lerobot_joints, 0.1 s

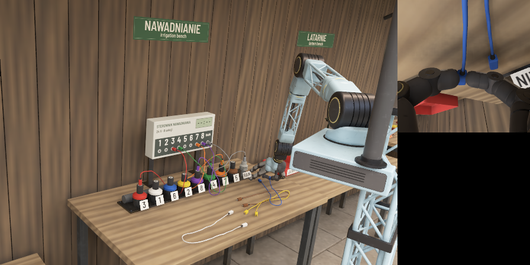R joints 51 73 3 96 3 -20 -82, 556 -574 33, 34 -38 -86, 86 49 12, 7, tips 0 -18 158, 30 107 171, 0 12 159, -30 106 171. Torso joints 776. Camera -219 1374 868, 53 -80 -28, -82 -57 8
{"j1.pos": 51.5, "j2.pos": 73.5, "j3.pos": 2.6, "j4.pos": 96.1, "j5.pos": 2.7, "j6.pos": -20.3, "j7.pos": -82.3, "grip.pos": 5, "thumb_x.pos": 0.0, "thumb_y.pos": -17.7, "thumb_z.pos": 157.7, "index_x.pos": 30.3, "index_y.pos": 107.2, "index_z.pos": 170.7, "middle_x.pos": 0.0, "middle_y.pos": 12.5, "middle_z.pos": 159.4, "ring_x.pos": -30.3, "ring_y.pos": 106.2, "ring_z.pos": 170.5, "t1.pos": 776.1}

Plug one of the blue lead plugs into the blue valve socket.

{"j1.pos": 51.4, "j2.pos": 72.9, "j3.pos": 2.5, "j4.pos": 96.5, "j5.pos": 2.7, "j6.pos": -20.0, "j7.pos": -82.2, "grip.pos": 0, "thumb_x.pos": 0.0, "thumb_y.pos": -0.7, "thumb_z.pos": 147.2, "index_x.pos": 30.3, "index_y.pos": 104.1, "index_z.pos": 172.2, "middle_x.pos": 0.0, "middle_y.pos": -14.1, "middle_z.pos": 141.7, "ring_x.pos": -30.3, "ring_y.pos": 98.6, "ring_z.pos": 175.1, "t1.pos": 775.9}
